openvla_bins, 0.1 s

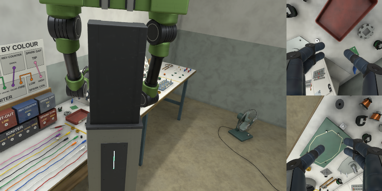R -167 69 1585, -12 87 48, -96 1 -27, 39, tips 0 -29 145, 12 27 147, -12 27 147. L -455 16 1634, -9 89 45, -99 -4 -11, 39, tips 0 29 145, 12 -28 147, -12 -28 147. Base. Camera 914, 9 -89 -45

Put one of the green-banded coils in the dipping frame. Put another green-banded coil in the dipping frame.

128 128 128 128 128 128 79 128 128 128 128 128 128 128 128 128 128 129 128 128 128 128 80 128 128 128 128 128 128 128 128 128 128 128 128
